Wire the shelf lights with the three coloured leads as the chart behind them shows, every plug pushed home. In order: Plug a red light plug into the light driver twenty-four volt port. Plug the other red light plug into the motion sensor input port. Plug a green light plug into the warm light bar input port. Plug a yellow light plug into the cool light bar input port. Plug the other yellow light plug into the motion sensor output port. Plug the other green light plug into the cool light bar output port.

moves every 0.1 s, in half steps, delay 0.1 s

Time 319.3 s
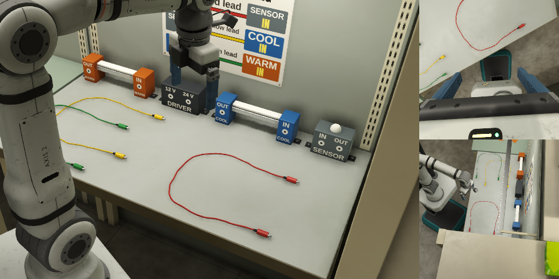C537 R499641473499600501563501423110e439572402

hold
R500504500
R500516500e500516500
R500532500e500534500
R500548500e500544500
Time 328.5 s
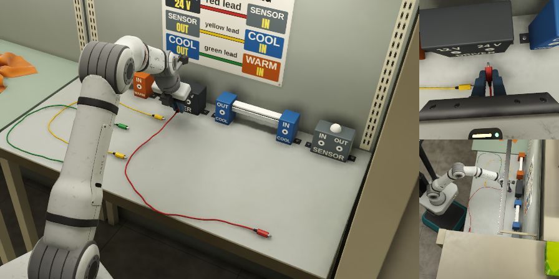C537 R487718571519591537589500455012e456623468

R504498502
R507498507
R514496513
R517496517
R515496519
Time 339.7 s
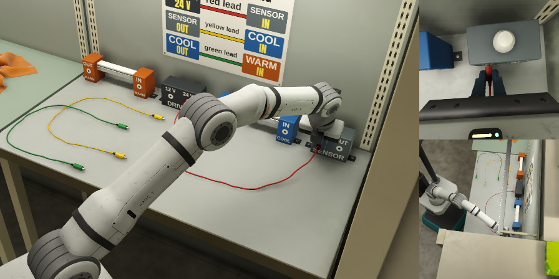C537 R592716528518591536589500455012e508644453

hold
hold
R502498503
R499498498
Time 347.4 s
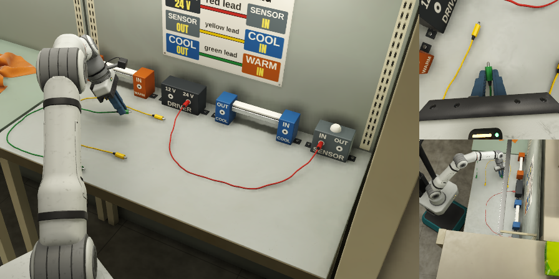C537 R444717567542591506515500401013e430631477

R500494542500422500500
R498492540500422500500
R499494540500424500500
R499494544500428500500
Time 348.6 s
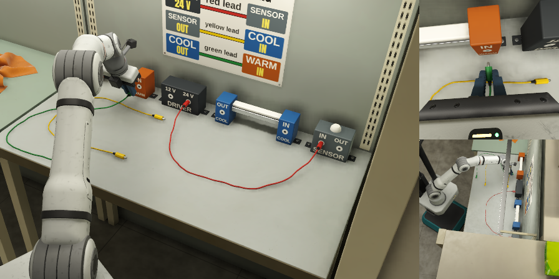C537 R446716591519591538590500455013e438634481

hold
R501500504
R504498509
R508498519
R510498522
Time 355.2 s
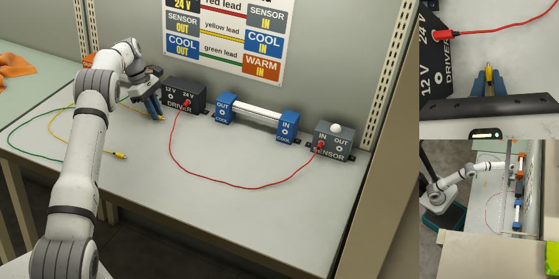C537 R470726571538591481456500410013e443652492

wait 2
R498488497
R497476492
R494456485
R495442479500496500500
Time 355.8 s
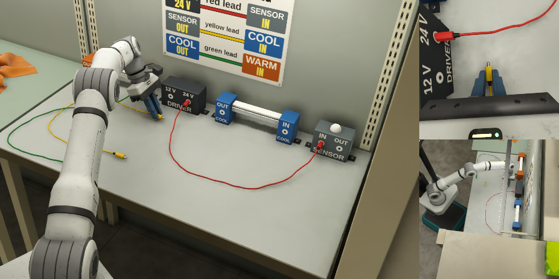C537 R469723570538591481456500410013e443648490

R511444470500488500500
R535456463500476500500
R567472456498462501500
R588484451498452501500
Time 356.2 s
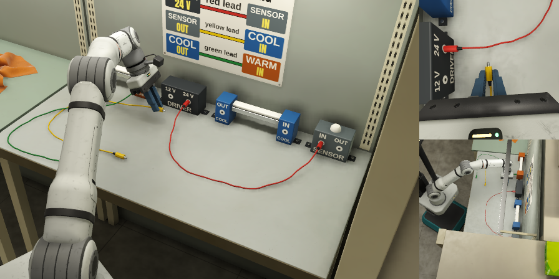C537 R474713564540591486467500406013e445634481

R597492447500448500500
R597492447500448500500
R596492448500446500500
R596494448500446500500
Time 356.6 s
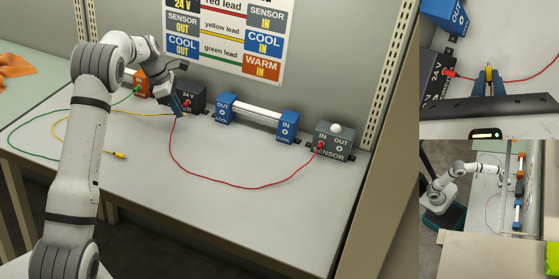C537 R494711553542591502504500400013e454621466

R597496450500448500500
R596498453500448500500
R597502454497450499500
R599504456499452498500
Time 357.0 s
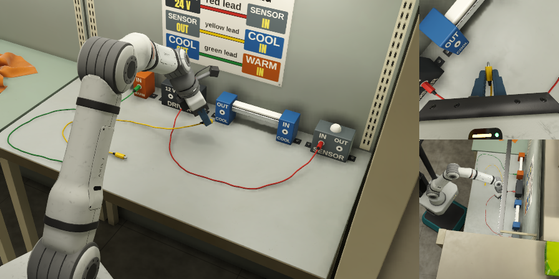C537 R514711543538591518541501409013e462614455

R599506456500452500500
R599506456500450500500
R599506456499450498500
R596508460499452498500
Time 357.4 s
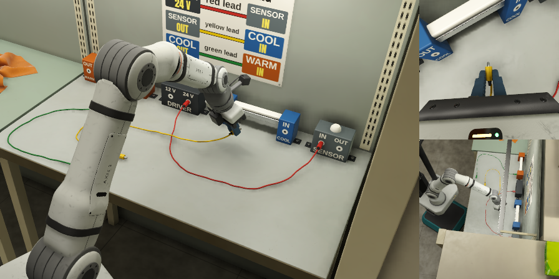C537 R535712534530591530570500429013e473614449

R593510472499460498500
R585512490500468500500
R575514509500476500500
R564516522499484498500
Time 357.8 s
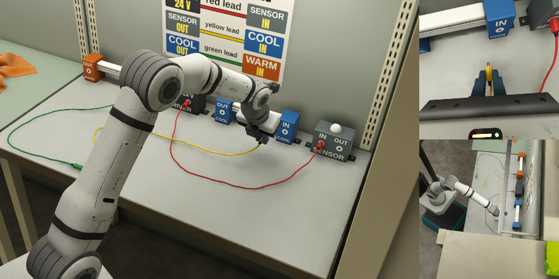C537 R554714530521591537586500450013e485620449

R548512523499492498500
R530508516500496500500
R515502507
hold
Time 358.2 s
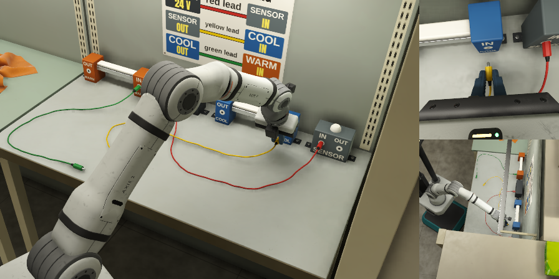C537 R563717533519591538589500455013e491626452

hold
hold
R501500504
R505498511
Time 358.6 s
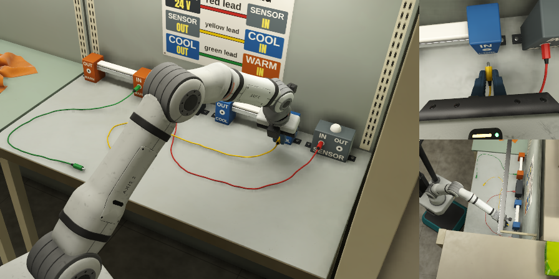C537 R563717534519591538589500455013e491626452

R507498517
R510498522
R510498522
R509498520
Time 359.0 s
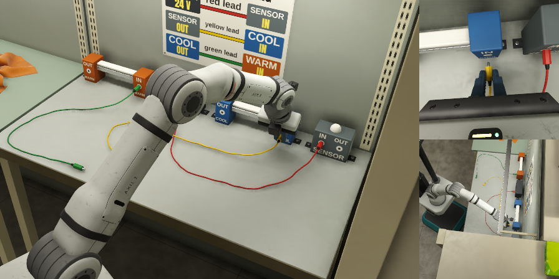C537 R564716538519591538589500455013e492630455

R508498519
R510498518
R508498519502498499500
R508498519
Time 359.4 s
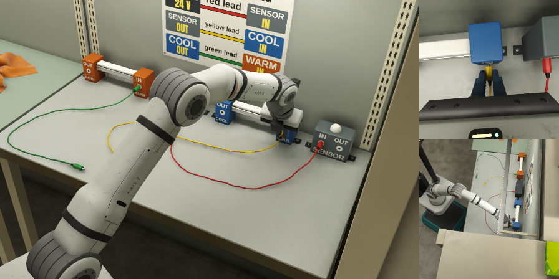C537 R566716540518591537589500455013e494632457

R507498517
hold
hold
R499498503
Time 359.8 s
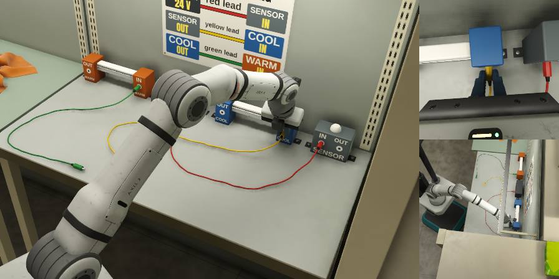C537 R566716541518591537590500456013e494633457

R498498497
hold
R497496495
hold
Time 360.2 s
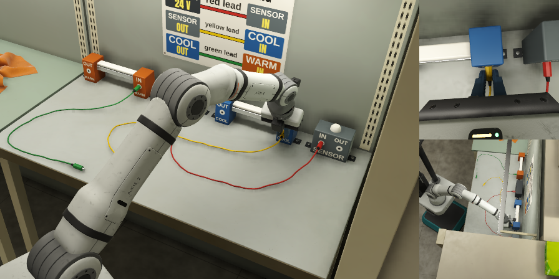C537 R566717541519590538590500456013e494632457

hold
R497496495500500500519
hold
R498496497
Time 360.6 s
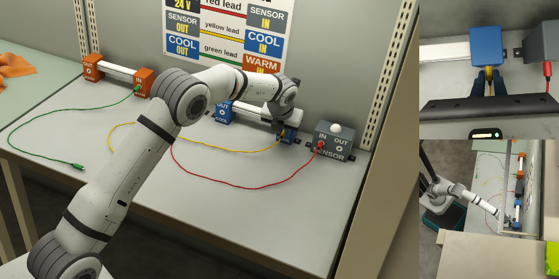C537 R566716541519590538590500456024e493631456

hold
hold
hold
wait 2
R497492495
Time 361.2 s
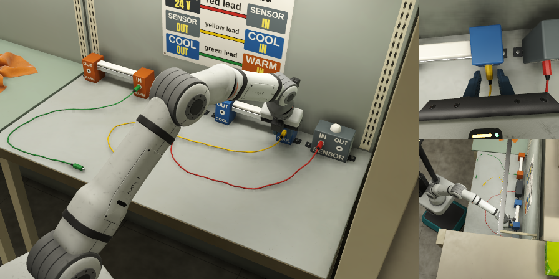C537 R566716541519590538590500456032e493632456

R490482490500502500500
R476472483500510500500
R455470480500520500500
R430478480500534500500
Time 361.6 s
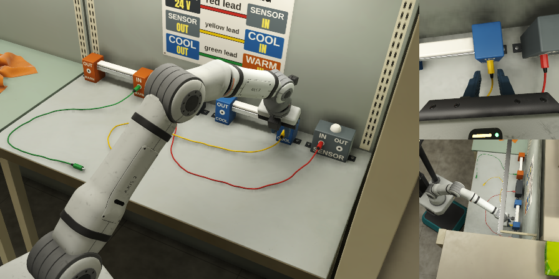C537 R561712538522590537586500449032e488625453

R410488482500544500500
R399496485500550500500
R397498484500554500500
R397500484500554500500
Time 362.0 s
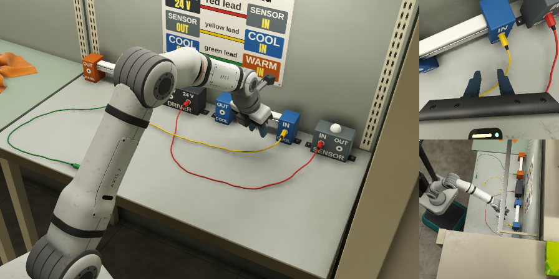C537 R541710534533590527564500423032e474616450

R397500484501554502500
R395502482501556502500
R395500482500556500500
R394500484500556500500
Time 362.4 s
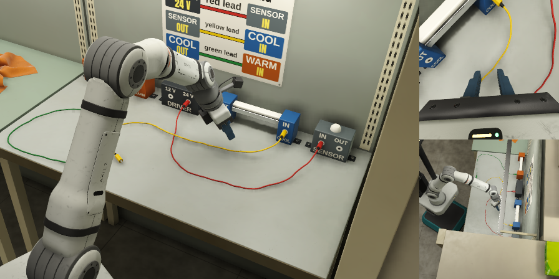C537 R519711530541590513530500404032e462611450

R394500484501556502500
R394502484501554502500
R393502482499554503500
R393502482498556501500
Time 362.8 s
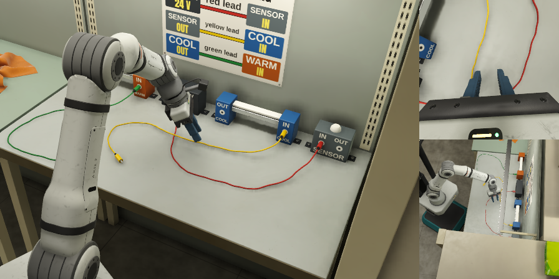C537 R497711527543590497491500400032e452610452

R391502483500556500500
R391502483501554502500
R391502483501554502500
R389502484499556503500
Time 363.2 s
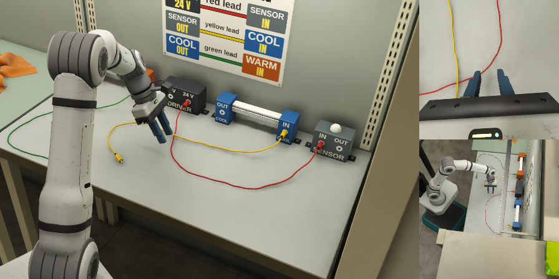C537 R475711523538590481454501411032e444611454

R388502485499556503500
R392502485499554503500
R398502486501550502500
R422502489501538502500
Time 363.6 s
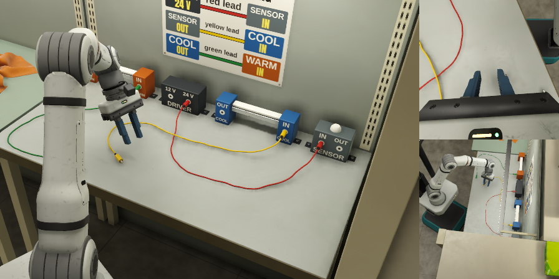C537 R452711520528590468424501435032e438613457

R449502494499524503500
R477500499499512503500
R491500501
hold
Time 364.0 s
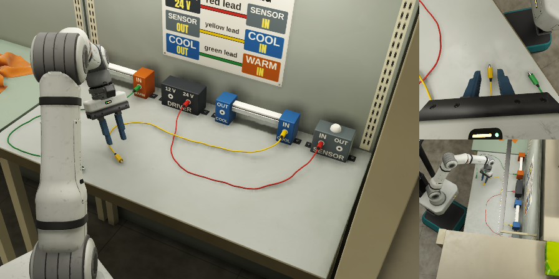C537 R445711519524591465417500444032e436613458

hold
R500512500
R500526500
R500544500
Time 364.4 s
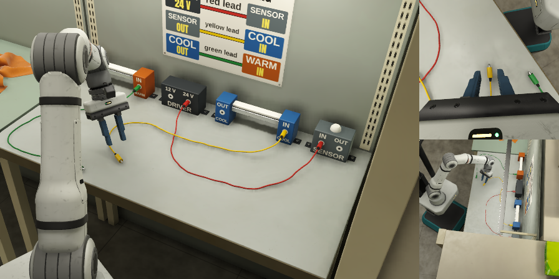C537 R445714519524591465417500444032e436614459

R500554500
R500552500500498500500
R500542500
R500528500
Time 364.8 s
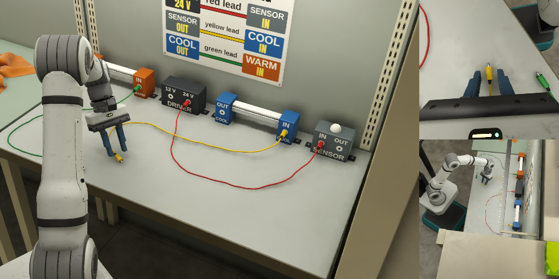C537 R445724519524590465418500443032e436618464

R500516500
R500508500
hold
hold
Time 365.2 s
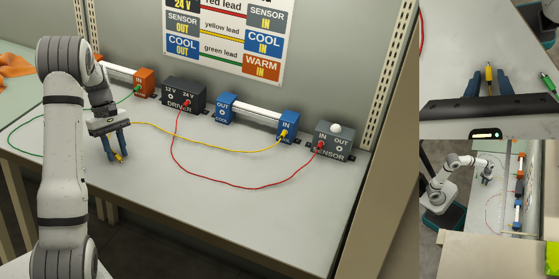C537 R445726519524591465418500443032e436618465

R500498500500500500468
hold
hold
hold
hold
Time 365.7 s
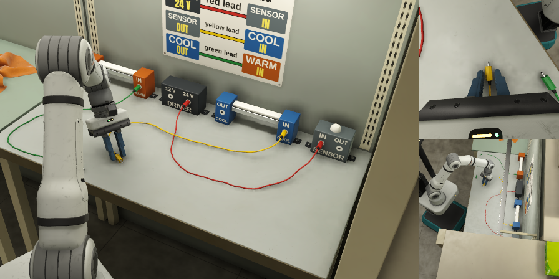C537 R445726519524591465418500443014e436618465

hold
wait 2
R499488498
R503476498
R518464497500494500500
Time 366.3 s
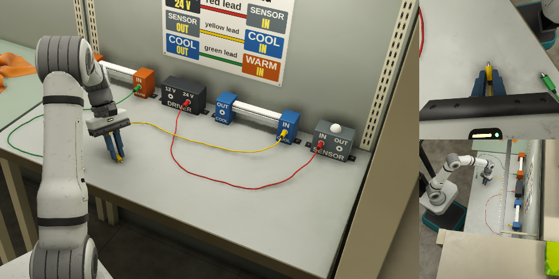C537 R445725519524591465418500443012e436617464

R539458497498484501500
R569464494497470502500
R596476492497460502500
R611486491497454502500
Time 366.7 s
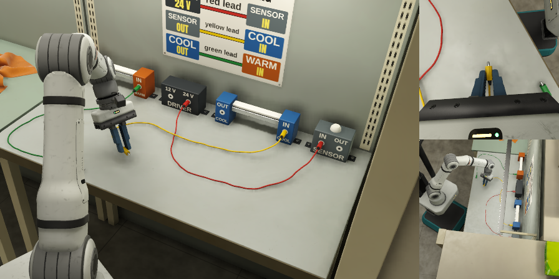C537 R456717518528591468427498431012e440613458

R614486492497452502500
R615488491497452502500
R616488492496452501500
R618488491496452501500
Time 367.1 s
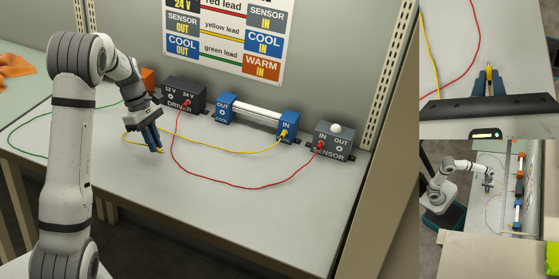C537 R480715516535591477454495411012e448610453

R616486492496450501500
R615486491496450501500
R614490492497452499500
R615492493497452499500
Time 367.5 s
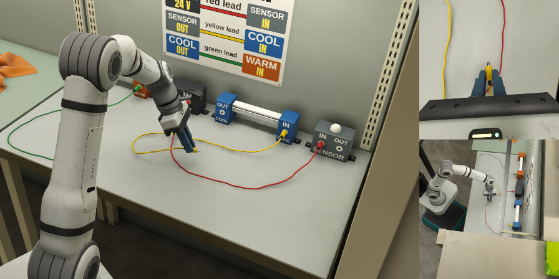C537 R504713514541591488488492401012e456609447

R616492492496452498500
R616496492496454498500
R614500492494454499500
R614502492494454499500
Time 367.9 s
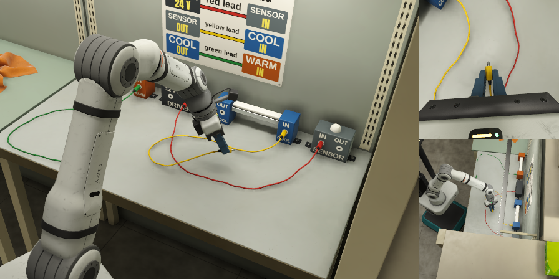C537 R528712513543590499521489403012e465609445

R614502492495454496500
R614504492497456495500
R614504492498456497500
R614504492496456498500
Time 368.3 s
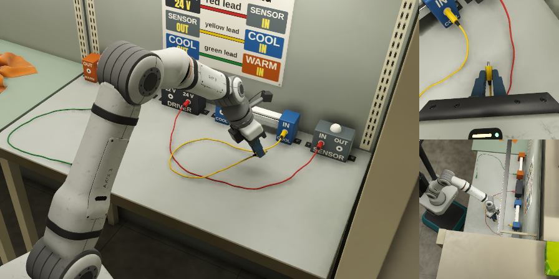C537 R552712511543590511551485415012e476613444

R614502492495454496500
R614502492497454495500
R612502493498456497500
R604506499498462497500
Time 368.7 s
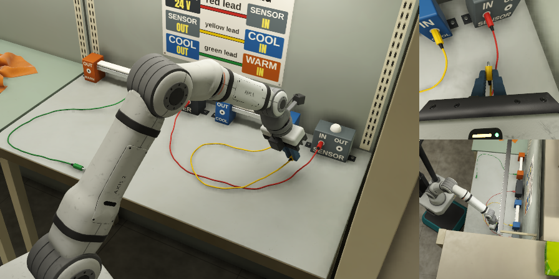C537 R575713509539589522575482437012e490621443

R593510508498468497500
R581514519499478496500
R569516525499486496500
R548512523501492497500
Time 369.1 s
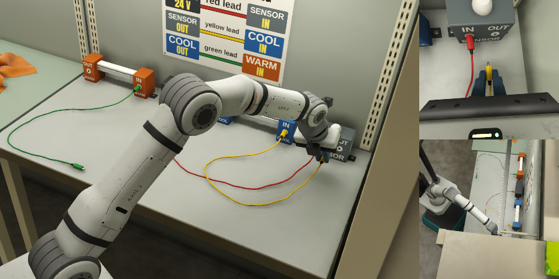C537 R594715512536589528586480453012e503632446

R530508516499494498500
R513502505
R504500502
hold
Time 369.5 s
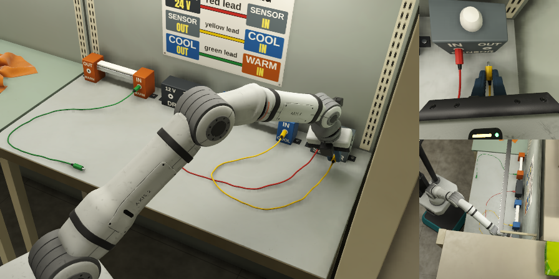C537 R600717515536589529588479457012e506637448

hold
R501500504
R504500509
R507500514
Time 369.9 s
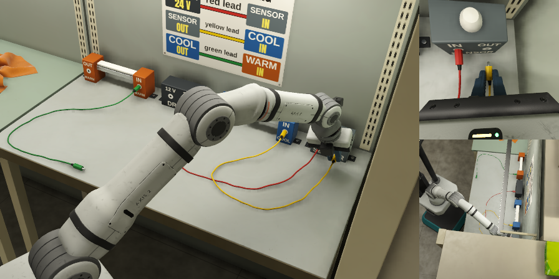C537 R600717515536589529588479457012e506638448

R511498519
R509498520502500499500
R509500520
R508498519
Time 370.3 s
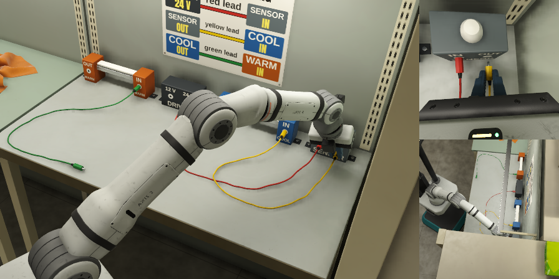C537 R602717519536589529588479457012e508641450

R507498517
R509498516
R509498520
R509500520
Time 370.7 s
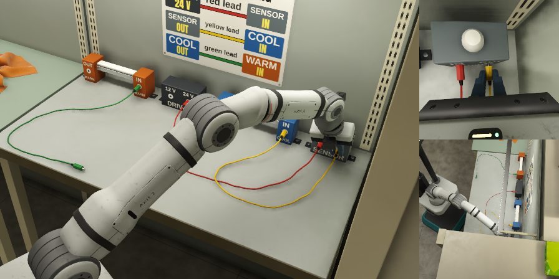C537 R603716522535589529588479457012e509645452

R509500520
hold
hold
R502498506
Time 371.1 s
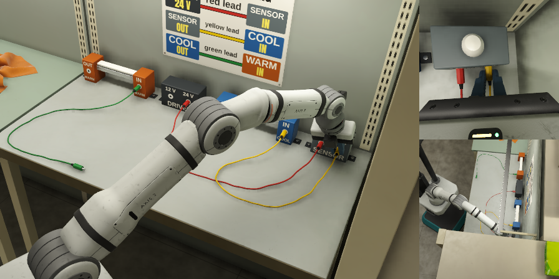C537 R604717523535589528588479457012e510646453

R499500498
R498498497
R498498497
hold
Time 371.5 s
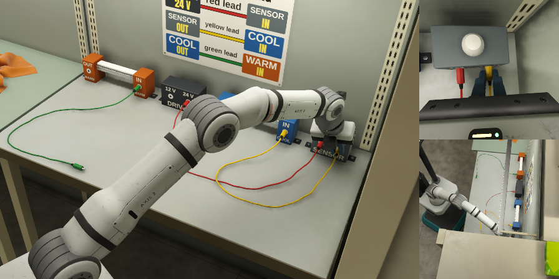C537 R604717523536588530588479457012e509644452

R498498497
R498498497500500500520
hold
hold
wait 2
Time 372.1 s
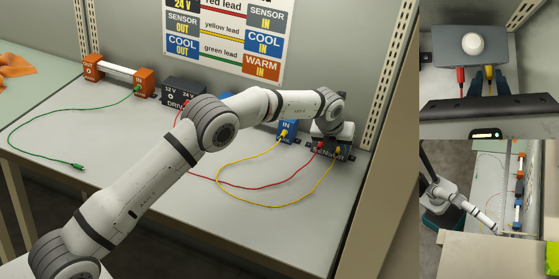C537 R604716522536588530588479457032e509644452

hold
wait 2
R495490496
R487480492
R469470487501504502500
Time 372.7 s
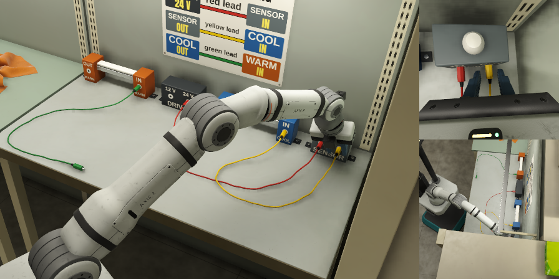C537 R602715521536588530588479457032e508642451

R448468485501510502500
R420478487501518502500
R401488491501522502500
R391496493501524504500
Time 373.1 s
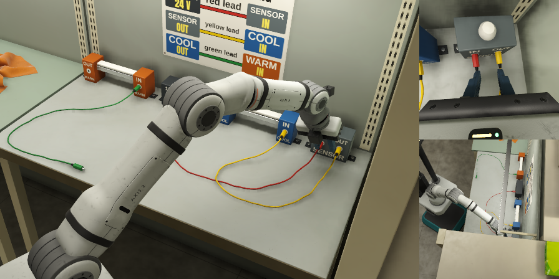C537 R587710519538589527582480447032e497628448

R389500491501526504500
R389500491502528503500
R389500494502526503500
R389500494502526503500
